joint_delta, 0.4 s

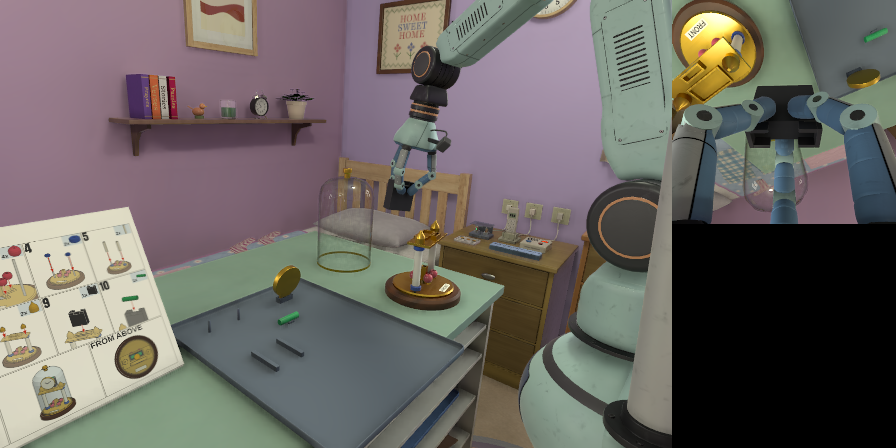R joints 13 6 111 10 52 -57, 436 -67 1132, 15 9 -98, 77 61 17, 22, tips 0 -17 145, 14 5 143, -22 13 147. Torso joints 316. Base. Camera -68 681 1298, 66 -70 -27, -72 -69 3

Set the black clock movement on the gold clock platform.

R627492459549555200485t500507497i491504497m517486491 B500500500
